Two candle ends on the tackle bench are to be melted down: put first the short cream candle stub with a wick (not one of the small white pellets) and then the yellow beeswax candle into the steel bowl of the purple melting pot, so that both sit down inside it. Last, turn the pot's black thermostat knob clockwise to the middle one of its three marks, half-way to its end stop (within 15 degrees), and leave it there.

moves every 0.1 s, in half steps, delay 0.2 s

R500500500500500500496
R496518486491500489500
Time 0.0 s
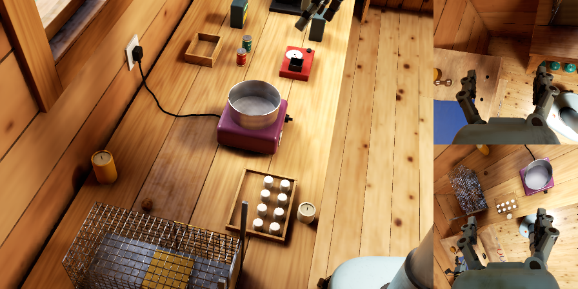C548 R547633452460591494552529581104e601549522 L569698288433573489508523597104e673683331

R492548463475502471493
R484574447460506457500
R477588439449510451496
R477594439442516453500
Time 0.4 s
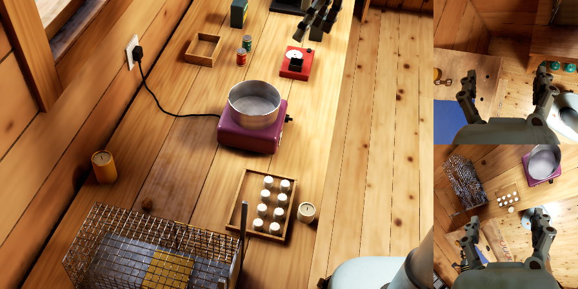C548 R546639447472595483556530577097e597552521 L569698288433573489508523597104e673683331

R484594442439520457496 L503498501
R492588451440526466500
R498582462441532475500
R501572474446534481497
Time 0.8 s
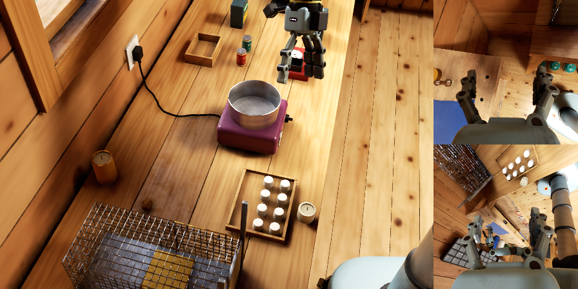C548 R541659435498585448575536555089e582568523 L569698289433573489508523597104e673683331

R503558486458534488500
R503546493468534494500e543622551
R509536492469532495496e560636550
R509530495475530497500e536574525
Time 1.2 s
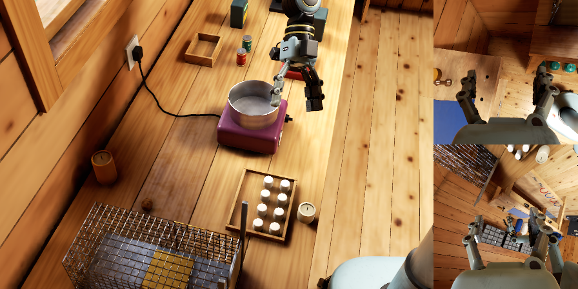C548 R542674431491563423589540523086e581593531 L569698289433573489508523597104e673683331

R505526501482530497500e510518505
R501528506487530498500e511516507 L499500498
R503528510489530497496
R509530515486536497500
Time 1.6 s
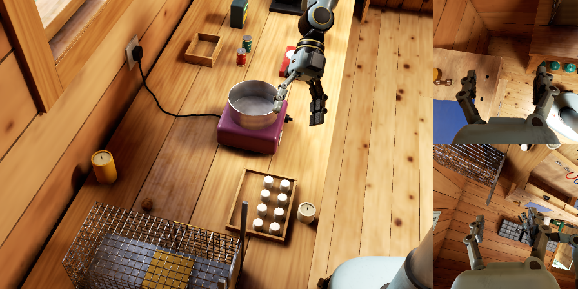C548 R543680430475550417592539496082e589610538 L569698288433573489508523597104e674683331

R513536522485548495500e601618524
R516548523487556489497
R526560520492560484500
R528564509497558479496
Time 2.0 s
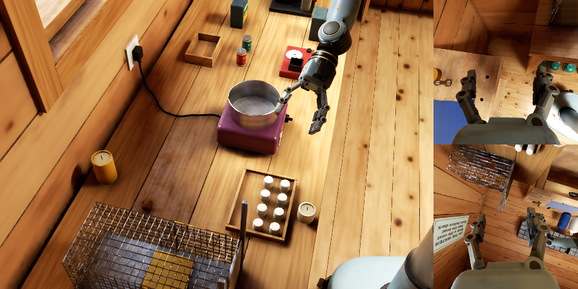C548 R545687434452543424587534464076e602625542 L568698289433573489508523597104e673683331

R529566494500550472500
R524572478503544466496
R521580464507538461500
R520588453509532457497
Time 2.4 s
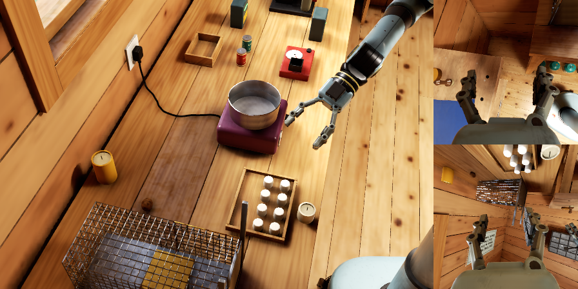C548 R551701435433551446571520432069e637662530 L569698288433573489508523597104e673683331

R520594448513526455500
R521592445516522453500
R524586446519518451500
R527572451519514454500
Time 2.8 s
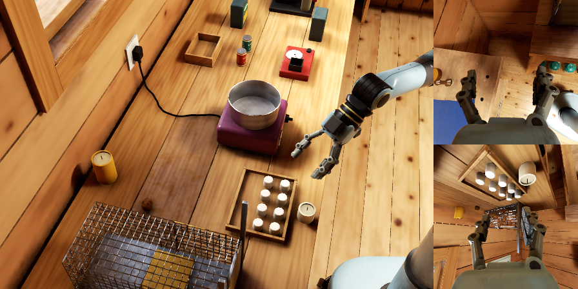C548 R555720425442573465558506419063e654684492 L569698288433573489508523597104e673683331

R524550462516510465500
R518528475512506477500
R509510488
R503502498
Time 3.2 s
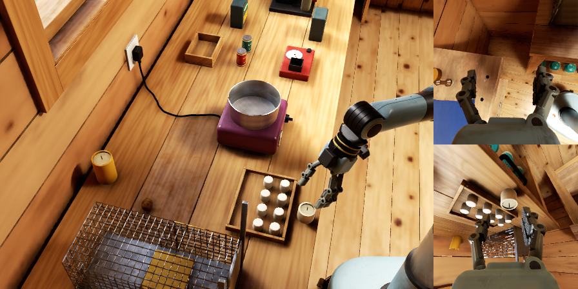C548 R560733415463591479551501414063e652689465 L569698288433573489508523597104e673683331

hold
hold
hold
R496526498500500500496
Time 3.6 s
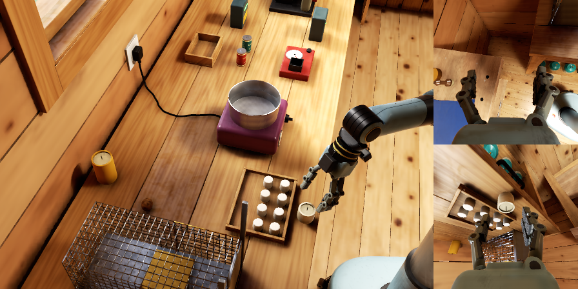C548 R561734414466592480551500414063e651689461 L569698288433573489508523597104e673683331

R491550493500500500493
R486560492
R483554491
R487540494
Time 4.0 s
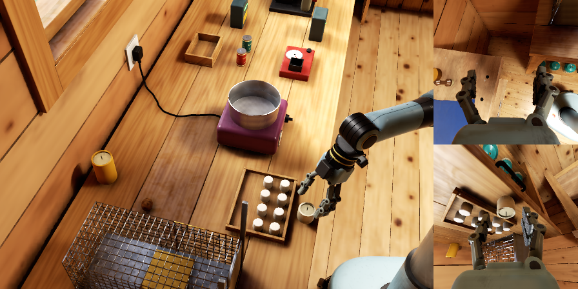C548 R559741413466592480551500414063e650689461 L569698288433573489508523597104e673683331

R492524495
R497510499
hold
hold
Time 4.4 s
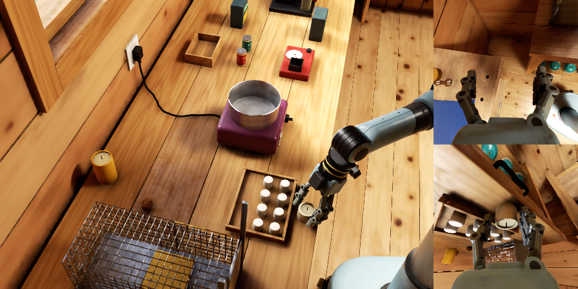C548 R557748412466592480551500414056e646690461 L569698288433573489508523597104e673683331

R500500500500500500478
hold
hold
hold
hold
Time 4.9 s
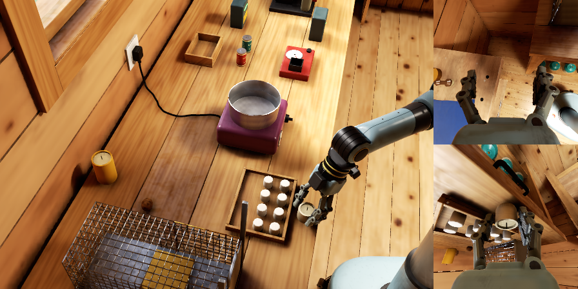C548 R557748412466592480551500414046e646690461 L569698288433573489508523597104e673683331

hold
hold
hold
R498470508500504500500
R491444520500508500500
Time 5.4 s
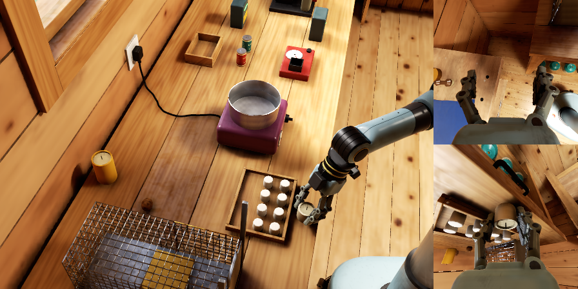C548 R557748412466592480551500414042e646690461 L569698288433573489508523597104e673683331

R478434546500516500500
R468440571500524500500
R460442585500528500500
R459442588499530498500
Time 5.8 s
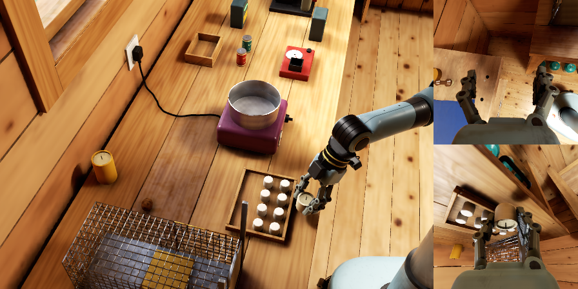C548 R555740416465592482546500411042e645690464 L569698288433573489508523597104e673683331

R459442588500530500500
R461444587502530499500
R461444587502530499500
R459444588500530500500
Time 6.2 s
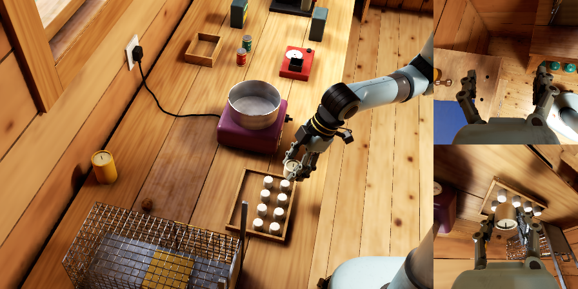C548 R547728434462592489526500403042e634689483 L569698288433573489508523597104e673683331

R459446588500530500500
R460450589500530500500
R459454590500530500500
R458460593500530500500
